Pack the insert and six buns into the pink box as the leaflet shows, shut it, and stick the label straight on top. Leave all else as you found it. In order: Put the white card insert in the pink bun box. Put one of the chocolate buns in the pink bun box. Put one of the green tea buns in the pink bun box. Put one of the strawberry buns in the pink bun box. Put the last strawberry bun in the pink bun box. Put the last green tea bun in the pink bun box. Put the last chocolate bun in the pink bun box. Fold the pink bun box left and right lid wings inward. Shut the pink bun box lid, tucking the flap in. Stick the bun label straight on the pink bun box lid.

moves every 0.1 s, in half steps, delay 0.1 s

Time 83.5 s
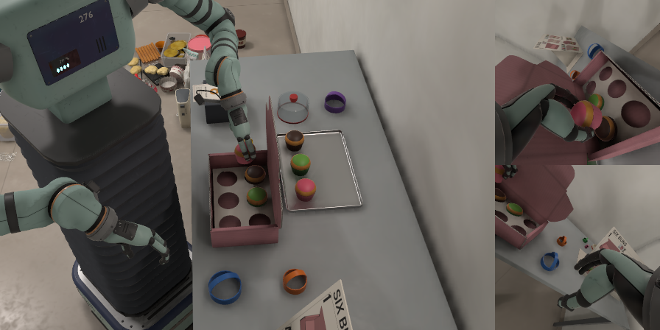C549 R449722377507600499599493486055t513505605i518573606m503573606e354664359 L499737456517599501461505592042t513488604i517433605m503434605e479710549

L513502402496462499500
L513504402496462499500
L512506404497464497500
L511512412499466497500
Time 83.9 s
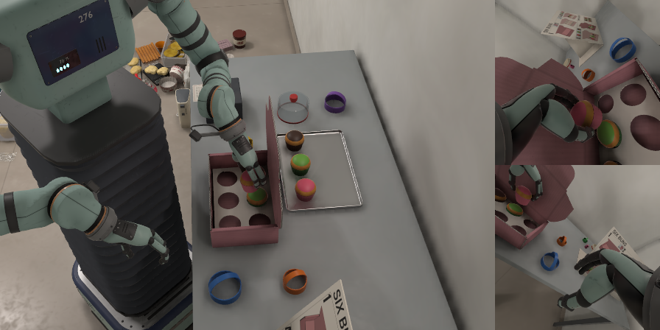C549 R449722377507600499599493486055t513505605i518573606m503573606e354664359 L502738434517598504437508578042t513488604i518433605m503434605e474720521

L509528439498476499500
L505542472498488499500
L504532495
hold
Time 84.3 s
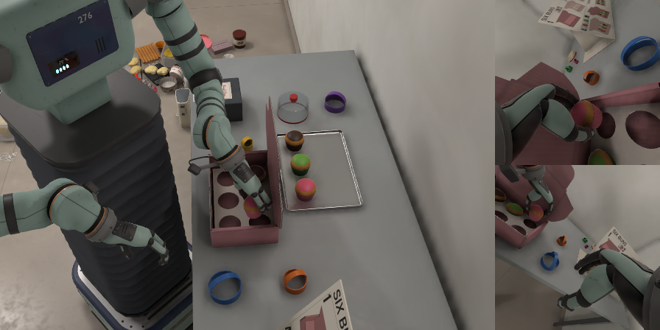C549 R449722377507600499599493486055t513505605i518573606m503573606e354664359 L504744424517598505429509570042t513488604i518433605m503434605e472720511

hold
hold
hold
hold
